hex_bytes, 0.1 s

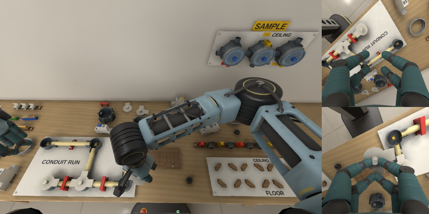R -63 491 115, 2 100 0, -91 2 41, 7, tips 18 -12 130, 19 11 131, -19 4 130, -19 -6 130. L -437 403 172, 0 100 0, -77 0 64, 23, tips 18 20 131, 19 -19 131, -19 -19 131, -19 20 131. Base. Head 0 52. Camera 1476, 0 79 61, 100 0 0

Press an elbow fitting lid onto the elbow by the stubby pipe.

84D8BA8838048047DEFFF800800800800800800800800800800800800800800800800800800CCC800800800800800800800800800800800800800800800800800
